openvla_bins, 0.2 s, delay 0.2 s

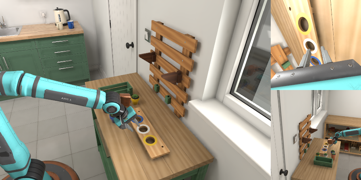R -4 198 1005, 47 62 62, -80 60 0, 34. Base. Camera 767, 0 -84 -54

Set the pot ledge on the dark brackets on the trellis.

128 128 128 128 128 128 79 128 128 128
